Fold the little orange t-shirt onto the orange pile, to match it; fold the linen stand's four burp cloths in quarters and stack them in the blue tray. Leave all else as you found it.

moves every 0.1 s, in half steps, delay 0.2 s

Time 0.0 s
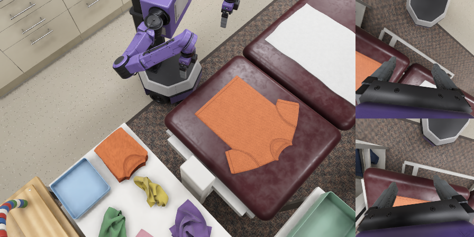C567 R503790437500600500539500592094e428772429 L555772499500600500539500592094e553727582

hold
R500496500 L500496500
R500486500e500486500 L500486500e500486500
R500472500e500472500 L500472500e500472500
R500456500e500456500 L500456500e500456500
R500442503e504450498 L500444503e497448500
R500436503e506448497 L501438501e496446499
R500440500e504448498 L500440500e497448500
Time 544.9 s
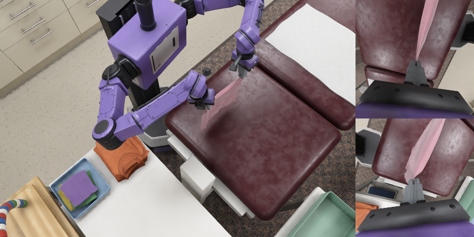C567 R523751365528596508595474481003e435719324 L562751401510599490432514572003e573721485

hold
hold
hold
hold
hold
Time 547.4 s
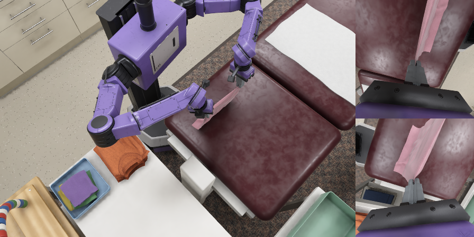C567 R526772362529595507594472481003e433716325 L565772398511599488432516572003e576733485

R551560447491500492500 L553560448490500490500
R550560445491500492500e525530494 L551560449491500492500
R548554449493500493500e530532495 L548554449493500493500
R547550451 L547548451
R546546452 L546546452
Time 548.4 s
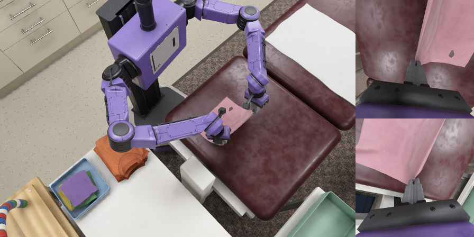C567 R546795340535594500592465483003e447726324 L585795377517597482433525570003e573744470

hold
L501498501
hold
hold
hold
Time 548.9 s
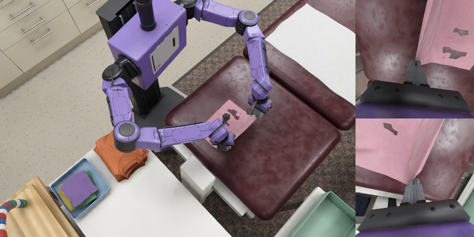C567 R549797337536593500592465484003e449727324 L588797374518597481434526570003e572745468

R487492510e487502496 L487492510
R475484520e477498495 L476484522
R465478528 L467476529
R464478532 L464478532
R463494536497500497500 L461494535497500497500e509508537
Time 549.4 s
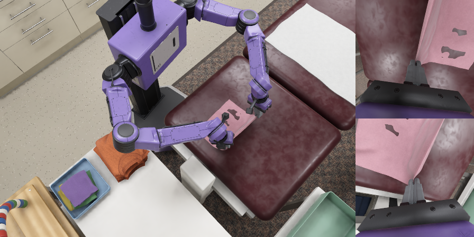C567 R547796339536593500592465484003e446727324 L586796376518597481434526570003e573744471

R460514539494500494500 L461514540494500494500
R459528543491500492500 L459528543491500492500
R457532545490500490500e473512494 L459532543490500490500
R457534545490500490500 L457534545491500492500
R459534543491500492500 L457534545491500492500
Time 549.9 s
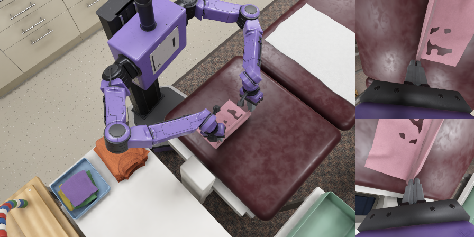C567 R538797347539592496591461485003e439726323 L577797384521595477435531569003e575747481

R461534540491500492500 L460536542491500492500
R463536539491500492500 L463538539491500492500
R464538538491500492500 L464538538491500492500
R464540538493500493500e496530496 L465538536493500493500
R467538535493500493500e486562492 L468536533493500493500
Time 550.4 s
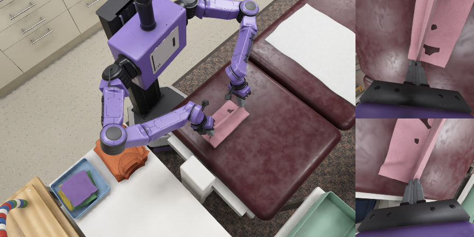C567 R530804356545589490588454488003e436729322 L569804393528591471437540566003e575752491

R470534535493498493500e472606492 L470534532493500493500e496512521
R470536532493500493500e459638499 L471536530493500493500e494524527
R470540529491500492500e454646511 L471542530493500493500
R474536522493502493500e457620517 L475538526494500494500
R483524512 L483524517
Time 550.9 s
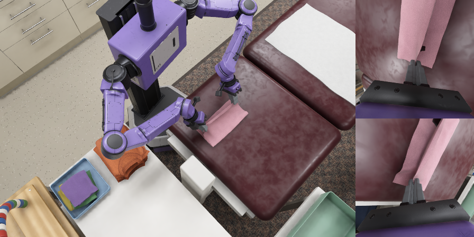C567 R523812364550586485586449491003e431750321 L562812400532588465439547564003e575756498

L493510507
hold
hold
hold
R499500501500500500507 L499500501500500500507
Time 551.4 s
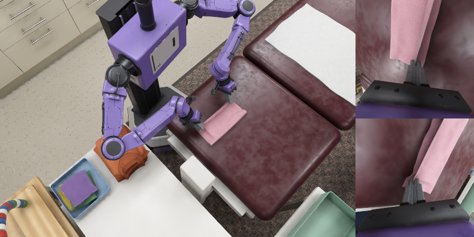C567 R521816366552584483584447492003e428759323 L560816403534587464440550563003e574758499

R497500503500500500515 L499500504500500500515
R496502504e494510503
R494502506e492514503 L494502506
R488502513503500503500e494516506 L489502512503500503500
R481500520504500504500e490516504 L481500520506500506500
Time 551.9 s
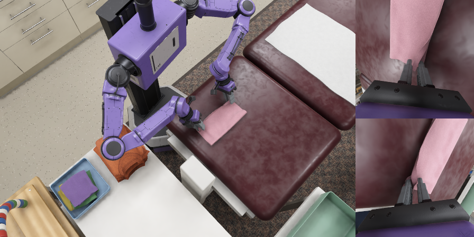C567 R520816367552584483584447492018e427760324 L559816403534587464440550563018e574758500

R476500525507500507500e489520506 L476498525507500507500
R475496526509500508507e487522507 L475496526509500508507
R481482520513500512500e494508503 L481484523514500511500
R485466513519500518511 L488466516520500517508
R487452507522500521500 L493452513522500521500
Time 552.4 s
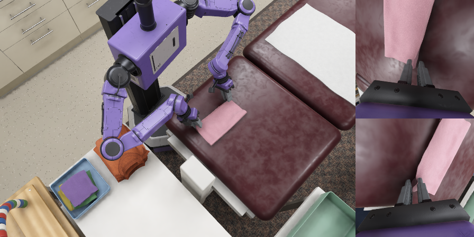C567 R516816371548587486586451489025e425764325 L555816408530590467438545565025e574757501

R490450504522498524500 L497446514523500522500
R497460497512488522500 L508446538519498518500
R508472489502476524503 L523446563515496517500
R515482481495466523500 L532448583512496514500
R519486480492462523500e545494499 L537448591510494513500e479472591
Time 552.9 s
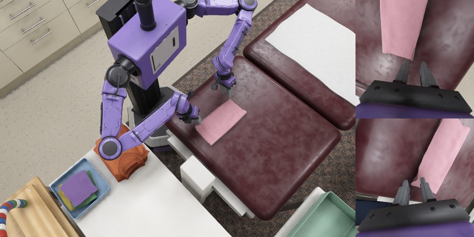C567 R514808372535594499593466487034e428758323 L555806413518597482433526570030e575749503

R518488478489462523500 L536448593510494510500
R516488477489462523503 L536448593510494510500
R516488474489464523500 L535446591510494510500
R518488476491464521500 L537448591510494510500
R518488476489462523500 L537448591512494511500
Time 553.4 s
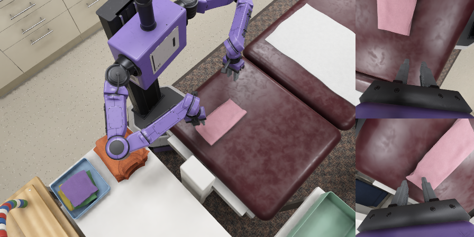C567 R518805367518598500597482515037e438756323 L562795432510599489429515569030e570743522

R518488476491462521500e544494506 L536450593512494511500
R516494477493466516500 L533460598509494508500
R515500481497468509500 L531472604506492506500
R515506484500470506500 L529482608504492504500
R514506486502472504500 L528486610506492503500
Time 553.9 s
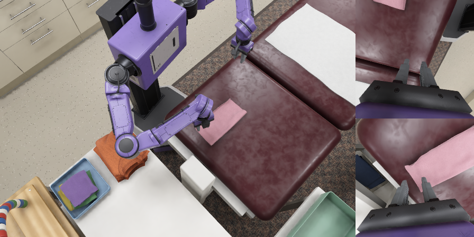C567 R521803362504600497591498542037e446754324 L570785451504600496425506566030e559739539

R515508484502472504500 L529486608506492503500
R515508484503472503500 L529486608506492503500
R515508484503470503500 L529486608506492503500
R512506484503472503500e509514505 L528488604e429496545
R508504489501480501500 L520492575503496503500
